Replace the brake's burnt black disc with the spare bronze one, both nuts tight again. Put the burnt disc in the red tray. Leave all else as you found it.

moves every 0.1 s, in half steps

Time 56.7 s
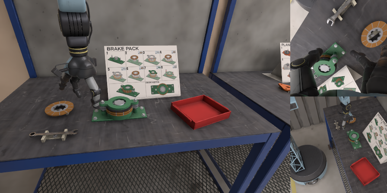C530 R445584388498600502418497558081t500440676i530624657m500544675r470625657e455403356

R527504524499466498500t500510500m500490485
R525504525499466498500t500509500m500491490e555518492
R527502524500464500500t500510495m500490495e559520490
R529504523500466500500t500511489m500490498e552520491
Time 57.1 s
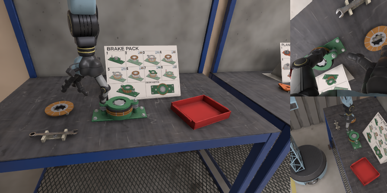C530 R450585393499600501407498536057t500451675i530624657m500532661r470625657e465407354

R527504524499466498500t500511485m500490499e546520492
R524506523499466498500t500510487m500494500e546524492
R524506523500468500500t500509492m500495500e540524494
R520514516500474500500t500508496e529524498
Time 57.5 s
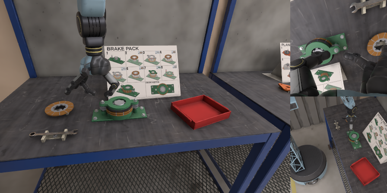C530 R455586397499600500401499512034t500465659i530624657m500522660r470625657e475412353

R510528510t500506499
R502530503500496500500t500505501
Rt500506501
R500502500502500499500t500506500
